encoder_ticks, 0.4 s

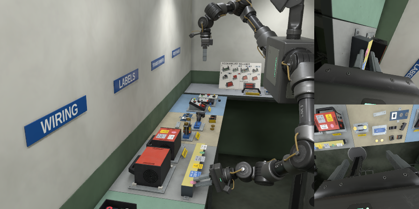R joints -30 140 43 113 -73 38 150, 451 -356 1359, 0 0 -100, 0 -100 0, 110. L joints 3 49 -65 99 44 -17 134, 474 337 912, 93 -11 -35, 35 -4 94, 18. Torso joints 928. Base. Camera 479 1523 1612, 14 -95 -28, -99 -14 -1
1707,3636,2542,3329,1220,2482,3751,110,2086,2604,1311,3173,2549,1853,3568,18,928,0,0,2048

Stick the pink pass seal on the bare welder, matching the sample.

1706,3636,2541,3328,1220,2482,3750,110,2087,2603,1311,3171,2548,1854,3569,0,928,0,0,2048
